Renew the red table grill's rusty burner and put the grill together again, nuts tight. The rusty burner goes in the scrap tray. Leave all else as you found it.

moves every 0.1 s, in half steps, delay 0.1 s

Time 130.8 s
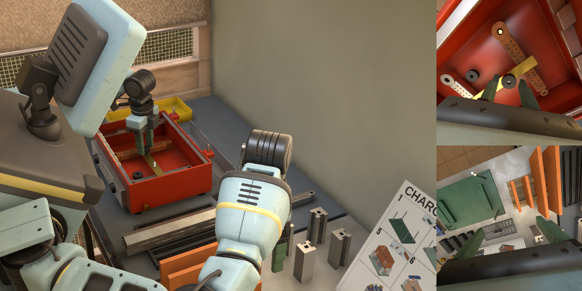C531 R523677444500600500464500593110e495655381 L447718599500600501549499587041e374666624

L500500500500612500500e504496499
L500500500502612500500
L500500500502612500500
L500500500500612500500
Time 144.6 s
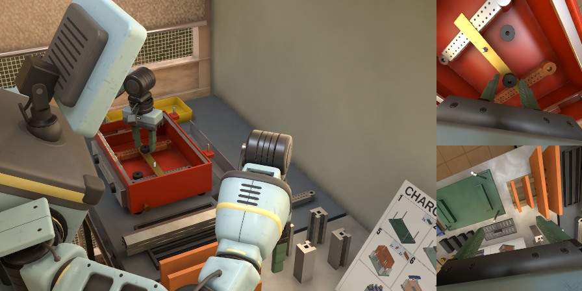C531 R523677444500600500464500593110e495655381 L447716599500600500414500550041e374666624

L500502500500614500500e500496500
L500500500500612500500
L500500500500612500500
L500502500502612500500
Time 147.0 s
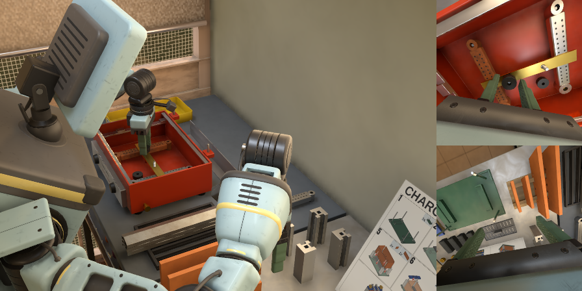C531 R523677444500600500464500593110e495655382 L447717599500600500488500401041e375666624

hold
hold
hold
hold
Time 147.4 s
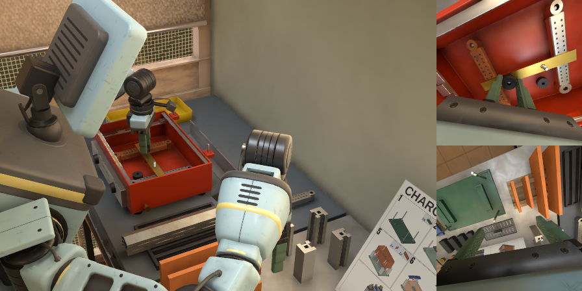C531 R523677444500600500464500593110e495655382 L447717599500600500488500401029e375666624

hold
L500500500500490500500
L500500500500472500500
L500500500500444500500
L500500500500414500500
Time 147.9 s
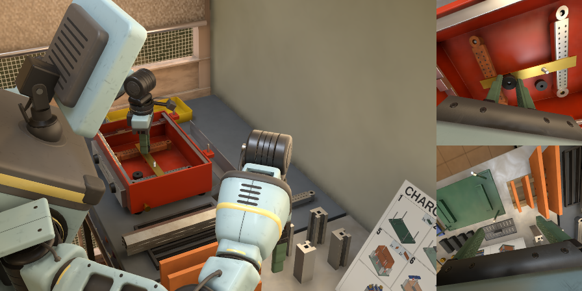C531 R523677444500600500464500593110e495655382 L447717599500600500502500400029e375666624

L500500500500396500500e502496500
L500500500500388500500
L500500500500386500500
L500500500500388500500
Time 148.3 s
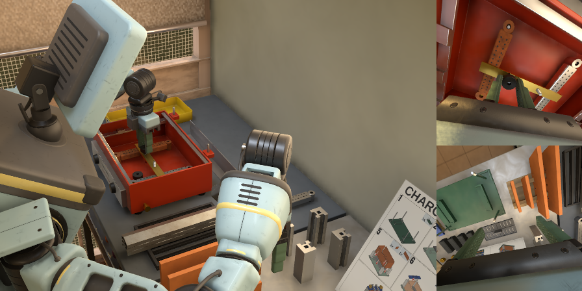C531 R523677444500600500464500593110e495655382 L447717599500600500571500430029e374666624

L500500498500388500500e502498500
L500500498500388500500
L502500498498388500500
L502500498498388498500
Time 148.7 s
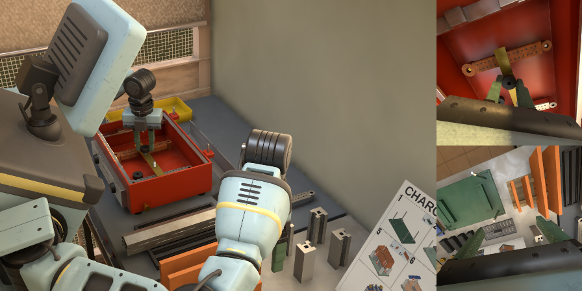C531 R523677444500600500464500593110e495655381 L447717600500600501600500505029e375666624

L502500498500388498500e500496500
L502500498498388498500
L502500500498388498500
L502500500500386498500
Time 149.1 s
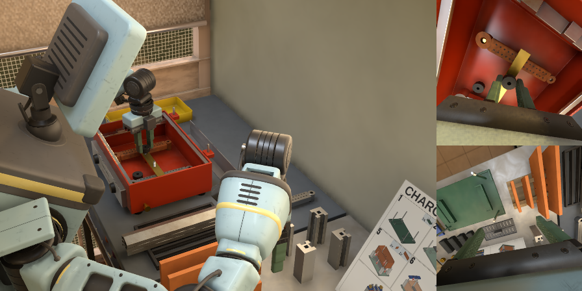C531 R523677444500600500464500593110e495655381 L447717599500600501564500577029e374666624

L504500499500388498500
L504500499500388498500e502496500
L504500499500388498500
L504500499500388498500
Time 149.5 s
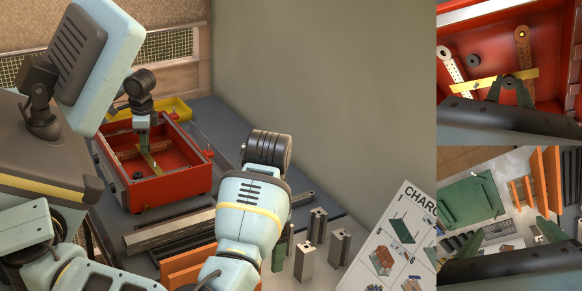C531 R523677444500600500464500593110e495655381 L447717599499600500486499599029e375666624

L504500501500388498500
L504500501500386498500e500498500
L502500502500386498500
L502500502500388498500
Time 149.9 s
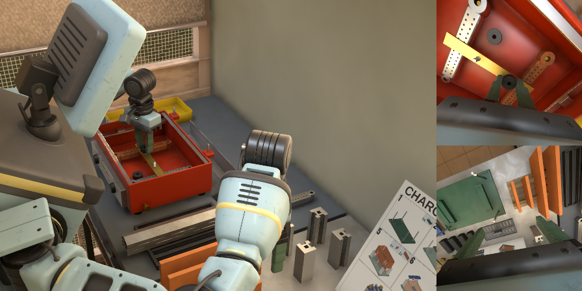C531 R523677444500600500464500593110e495655381 L447717599499600500418499557029e375666624

L502500502500388498500
L502500502500388498500e498494500
L502500502502402498500
L500500502500428500500
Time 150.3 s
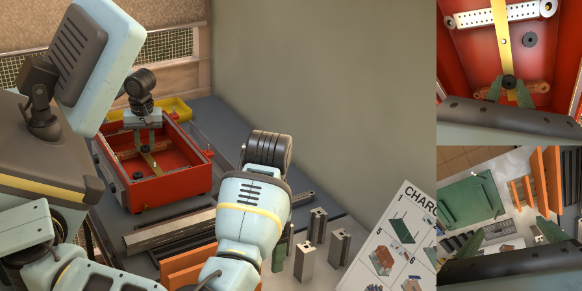C531 R523677444500600500464500593110e495655381 L447717599500600500402500479029e375666624

L500498502500458500500
L500492502500482500500
L500492502
hold
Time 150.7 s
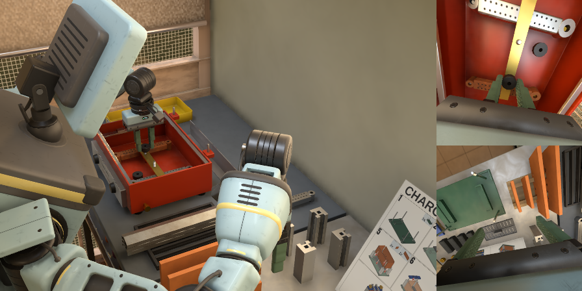C531 R523677444500600500464500593110e495655382 L447716599500600500411500454029e375666624

hold
L500480500
L496464499
L478466487
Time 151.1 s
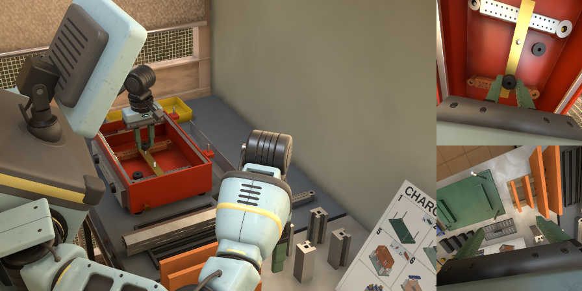C531 R523677444500600500464500593110e495655382 L447713599500600500411500454029e375665624

L458486473
L449526466
L453560468
L471572480
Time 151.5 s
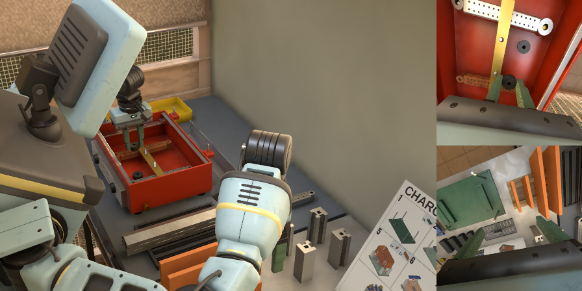C531 R523677444500600500464500593110e495655382 L439714594500600500411500454029e369665624

L491562493
L500544498
L500528500
L500512500
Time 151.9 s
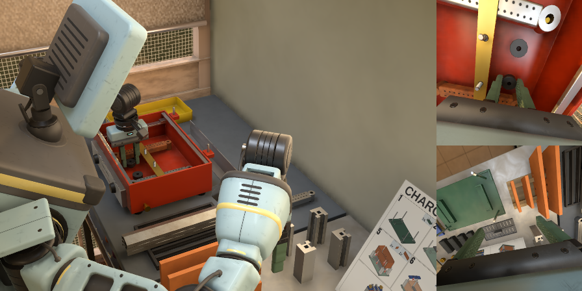C531 R523677444500600500464500593110e495655382 L436726592500600500411500454029e366668624

hold
hold
L500504500500500500512
hold
hold
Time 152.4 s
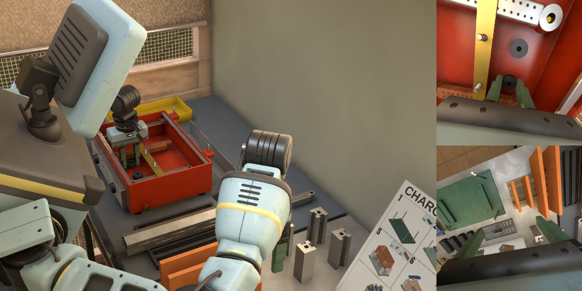C531 R523677444500600500464500593110e495655382 L436727592500600500411500454035e366668623

hold
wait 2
L500484502
L502466502
L508442499
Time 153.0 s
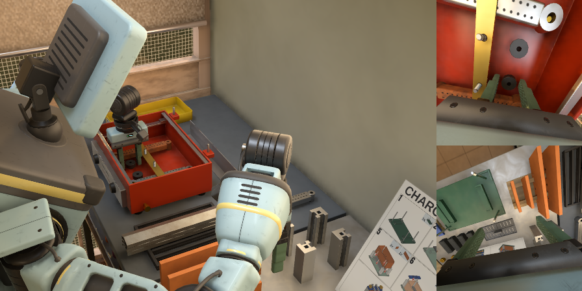C531 R523677444500600500464500593110e495655382 L436726592500600500411500454041e366668623

L518428498500500500494e525480503
L548440496e553478505
L570464493e579488502
L566482494
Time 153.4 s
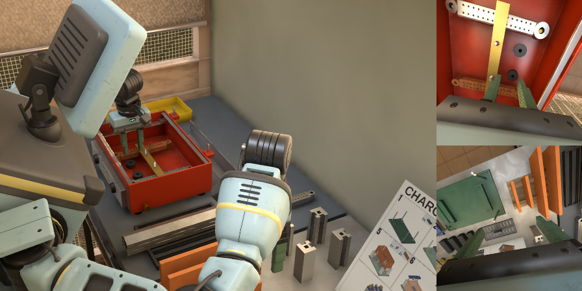C531 R523677444500600500464500593110e495655382 L441713592501600500411501454035e372664624

L546492496
L522498497
hold
hold
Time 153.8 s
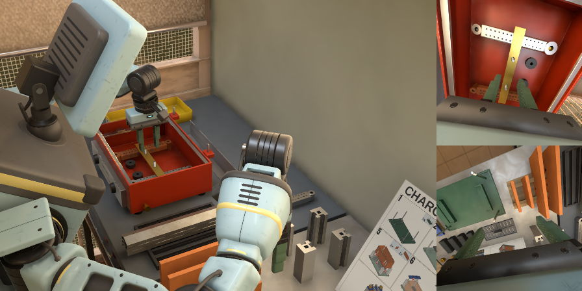C531 R523677444500600500464500593110e495655381 L452710590500600500411500454035e383664624

hold
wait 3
L500512500
L500526500
L500538498
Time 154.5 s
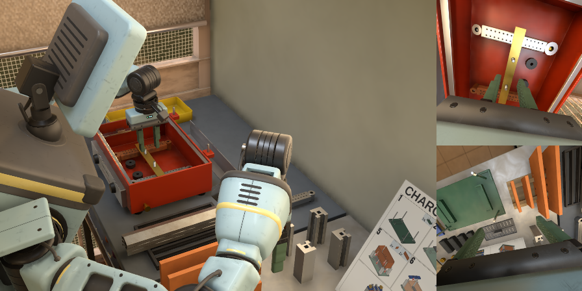C531 R523677444500600500464500593110e495655381 L452711590500600500411501454035e383664624

L502544498
L502538498
L500526500
L500514500
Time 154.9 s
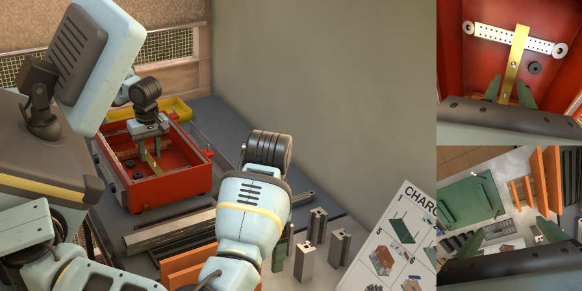C531 R523677444500600500464500593110e495655381 L452720590500600500411500454035e383667624

hold
hold
L500498500500500500465
hold
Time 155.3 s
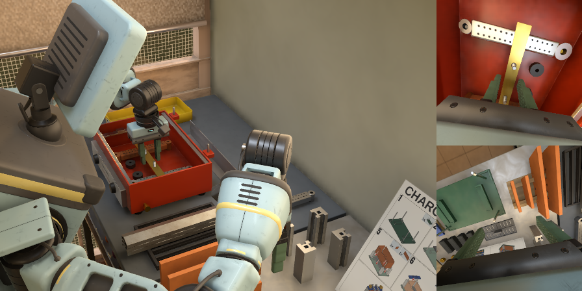C531 R523677444500600500464500593110e495655381 L452721590500600500411500454035e383668624

L500500500
hold
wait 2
L500484500
L500470500
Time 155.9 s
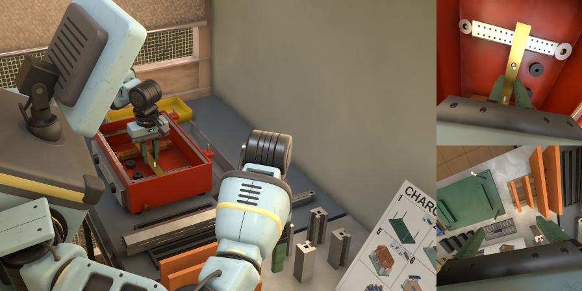C531 R523677444500600500464500593110e495655381 L452721590500600500411500454022e383668624

L500460500
L498460500500502500500
L500472500500518500500
L500490500500540500500e502492500
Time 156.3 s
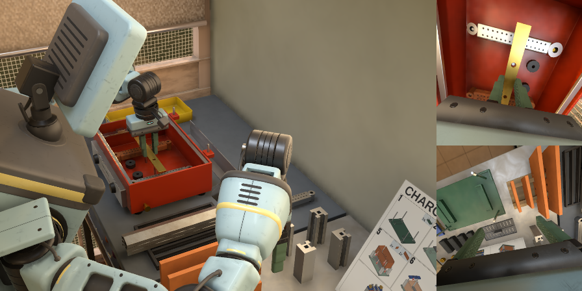C531 R523677444500600500464500593110e495655381 L452714590500600500411500454022e383666624

L500500500500570500500e500494500
L500498500500596500500
L500498500500608500500
L500498500502610500500
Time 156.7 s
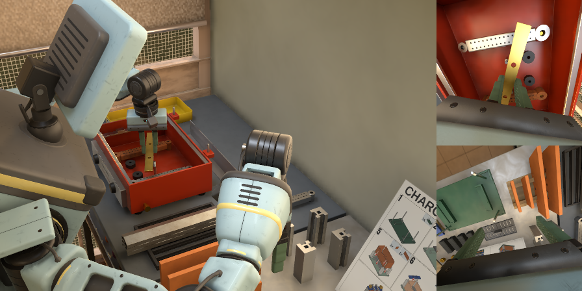C531 R523677444500600500464500593110e495655382 L452713590500600500400500501022e383665624

L500498500502610500500e502498500
L500498500500606500500
L500498500500584500500
L498500500500556500500
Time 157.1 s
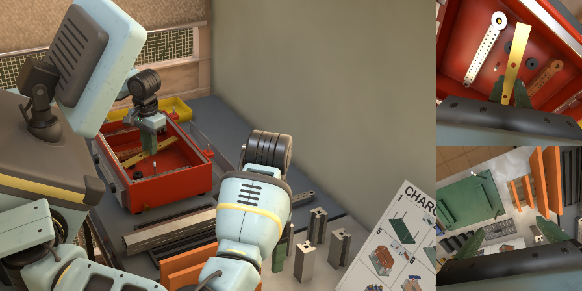C531 R523677444500600500464500593110e495655382 L452713590500600500432500573022e383665624

L500510500500528500500
L500524500
L500544498
L500556498500500500500e498508500
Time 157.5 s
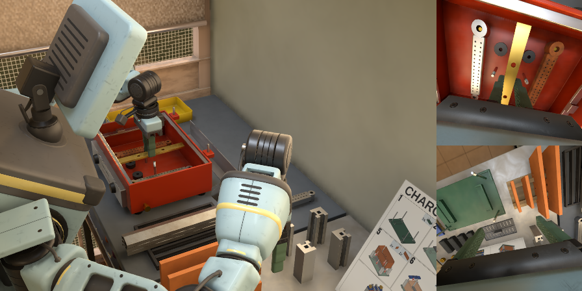C531 R523677444500600500464500593110e495655382 L452716590500600500453500588022e383666624

L500548500e498508500
L500534500e498508500
L500524500
L500514500
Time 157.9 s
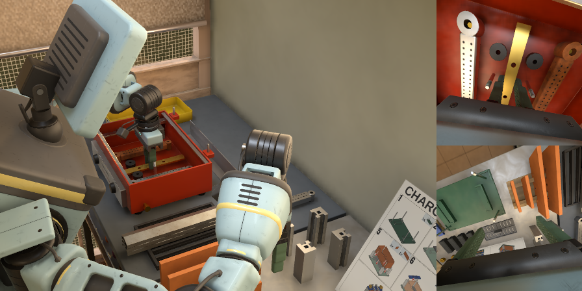C531 R523677444500600500464500593110e495655382 L452726590500600500454500589022e383669624

hold
L500502500
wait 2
L500504500500500500513
hold
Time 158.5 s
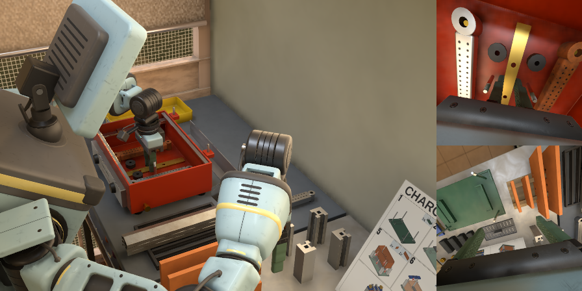C531 R523677444500600500464500593110e495655382 L452728590500600500453500588022e383669624

hold
hold
hold
hold
L500486498
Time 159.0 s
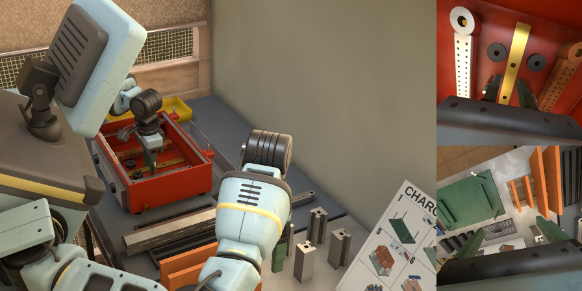C531 R523677444500600500464500593110e495655382 L452729590500600500453500588035e383669624

L500466500
L499440504
L494422513500500500507
L484420534
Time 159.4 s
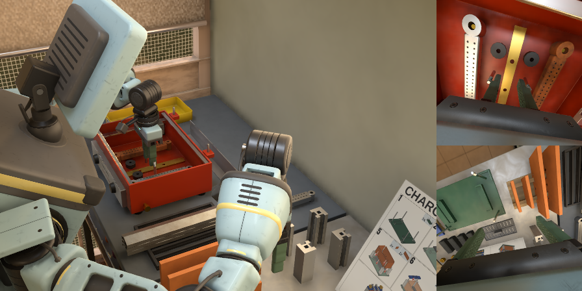C531 R523677444500600500464500593110e495655382 L451719591500600500454500589035e382668624

L477428555
L470440566502500500500
L468452567
L475466554
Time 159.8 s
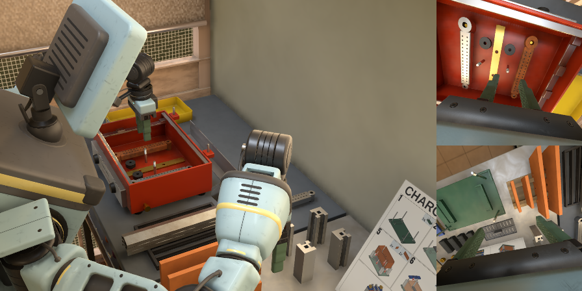C531 R523677444500600500464500593110e495655382 L446705602501600500454500589042e375664624

L485478536
L494490517
hold
hold
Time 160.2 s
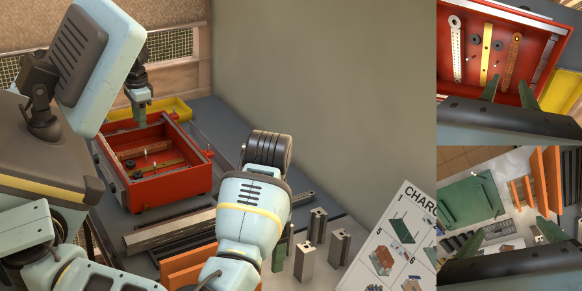C531 R523677444500600500464500593110e495655382 L443701609500600500454500589042e369663624

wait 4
L500512500
L500528500
L498552500
L498568500
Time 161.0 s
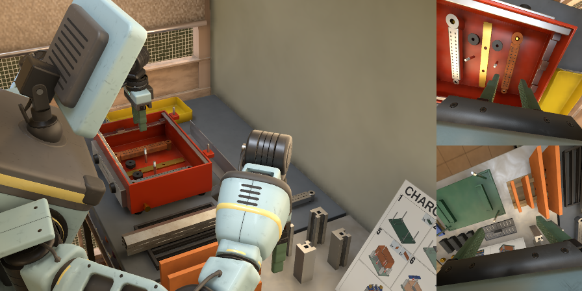C531 R523677444500600500464500593110e495655382 L443704609500600501454500589042e369664624

L498572500
L498566500
L498552500
L498538500498500500500e496500501
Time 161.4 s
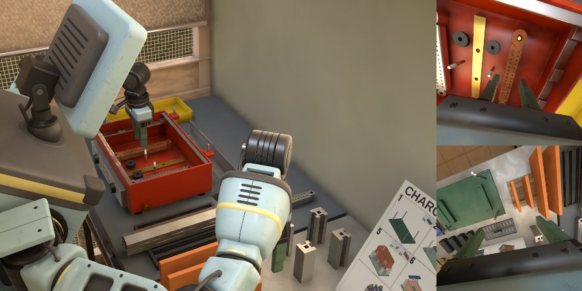C531 R523677444500600500464500593110e495655382 L442718609500600501454499589042e367667624

L500528500
L500522500
L500514498
hold
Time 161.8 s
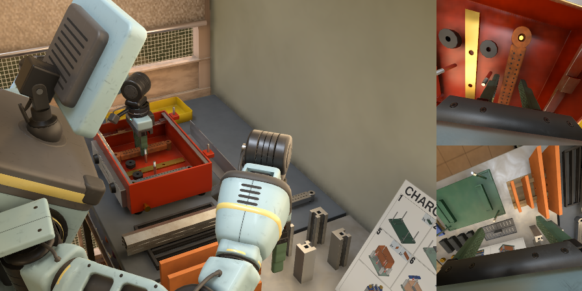C531 R523677444500600500464500593110e495655382 L442725609500600500454500589042e367667624

hold
L500500500500500500460
L500500500500500500460
L500500500500500500460
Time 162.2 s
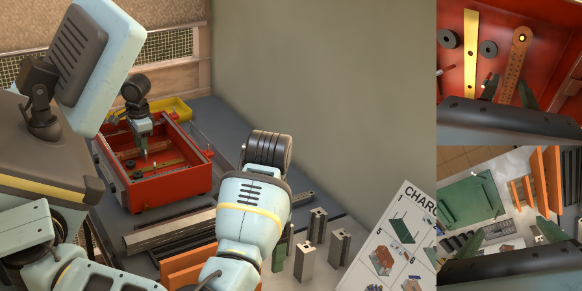C531 R523677444500600500464500593110e495655382 L442726609500600500454500589035e367667624

L500500500500500500472
hold
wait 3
L500482500
L500458500
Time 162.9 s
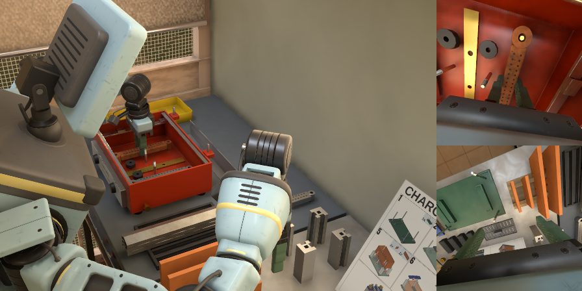C531 R523677444500600500464500593110e495655382 L442726609500600500454500589026e367667624

L500430500
L498408500
L498398502
L499400506502500500500
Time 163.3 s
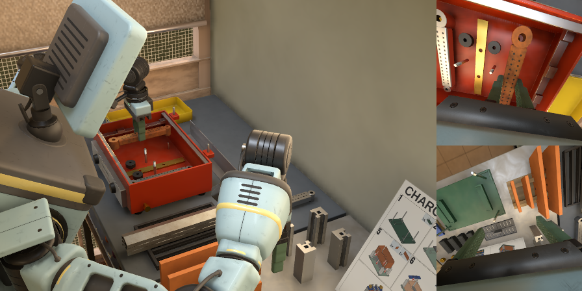C531 R523677444500600500464500593110e495655382 L442709609500600500454500589026e367665624

L500410530
L500426559
L501456585e504488499
L501482605500498500500e502494500
